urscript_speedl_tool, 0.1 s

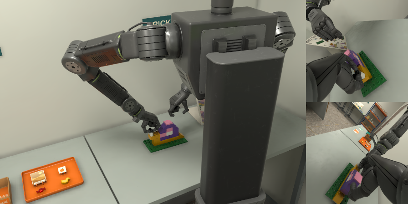R 93 665 1139, 0 100 0, -90 0 -44, 28, tips 13 12 90, 13 67 91, 5 37 62, -8 34 55, -18 33 49. L -30 735 1117, 3 100 3, -91 4 -40, 5, tips 15 -26 90, 16 -50 91, 6 -38 53, -9 -35 47, -18 -35 43. Base. Camera 817, -2 46 89, 100 3 0

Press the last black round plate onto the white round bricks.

speedl(in_tool([0.000, 0.000, 0.000, 0.00, 0.00, 0.00]), a=5) # right
rq_move(166) # right
set_thumb([0.000, 0.000, 0.000]) # right
set_index([0.000, 0.000, 0.000]) # right
set_middle([0.000, 0.000, 0.000]) # right
set_ring([0.000, 0.000, 0.000]) # right
set_little([0.000, 0.000, 0.000]) # right
speedl(in_tool([0.000, 0.000, 0.000, 0.00, 0.00, 0.00]), a=5) # left
rq_move(255) # left
set_thumb([0.000, 0.000, 0.000]) # left
set_index([0.000, 0.000, 0.000]) # left
set_middle([0.000, 0.000, 0.000]) # left
set_ring([0.000, 0.000, 0.000]) # left
set_little([0.000, 0.000, 0.000]) # left
set_base([0.000, 0.000, 0.00])
